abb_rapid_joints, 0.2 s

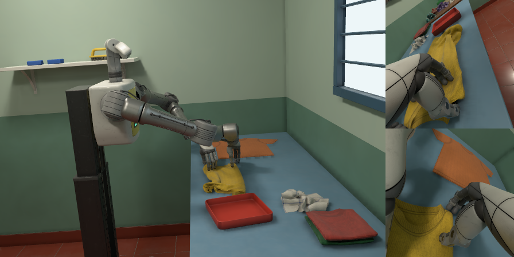R joints 68 9 -80 75 65 -44 6, 605 208 821, -1 -3 -100, 25 97 -3, 54, tips 13 16 134, 25 86 136, 7 86 136, -11 86 131. L joints 38 68 -75 128 48 -30 8, 464 174 821, 2 -8 -100, -37 93 -8, 54, tips 13 -16 134, 25 -86 135, 6 -86 135, -11 -86 131. Torso joints 752. Base. Camera 406 -1787 1482, 0 98 -22, 100 -1 -7
T_ROB_R: MoveAbsJ [68.3,9.5,-80.4,75.3,65.1,-44.0,6.1], vmax, fine, tool0;
T_ROB_R: g_MoveTo 54.2;
T_ROB_R: Set_thumb [12.9,15.6,133.8];
T_ROB_R: Set_index [24.6,86.0,135.7];
T_ROB_R: Set_middle [6.5,86.0,135.6];
T_ROB_R: Set_ring [-11.2,86.2,131.1];
T_ROB_L: MoveAbsJ [38.1,68.2,-75.2,128.5,48.1,-30.2,8.4], vmax, fine, tool0;
T_ROB_L: g_MoveTo 53.6;
T_ROB_L: Set_thumb [13.0,-16.2,133.6];
T_ROB_L: Set_index [24.9,-85.9,135.5];
T_ROB_L: Set_middle [6.2,-86.1,135.1];
T_ROB_L: Set_ring [-11.3,-86.2,131.5];
Set_torso [752.2];
Set_base [0.0,0.0,0.0];

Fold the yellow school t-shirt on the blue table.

T_ROB_R: MoveAbsJ [68.1,9.4,-80.5,75.1,65.0,-43.9,6.0], vmax, fine, tool0;
T_ROB_R: g_MoveTo 54.1;
T_ROB_R: Set_thumb [13.0,15.5,133.8];
T_ROB_R: Set_index [24.7,86.7,135.7];
T_ROB_R: Set_middle [6.6,86.7,135.6];
T_ROB_R: Set_ring [-11.2,86.0,131.1];
T_ROB_L: MoveAbsJ [37.9,67.8,-75.3,128.0,47.9,-30.1,8.2], vmax, fine, tool0;
T_ROB_L: g_MoveTo 53.9;
T_ROB_L: Set_thumb [13.2,-15.8,133.6];
T_ROB_L: Set_index [24.9,-86.1,135.5];
T_ROB_L: Set_middle [6.2,-86.4,135.3];
T_ROB_L: Set_ring [-11.3,-86.0,131.4];
Set_base [-0.2,0.0,0.0];
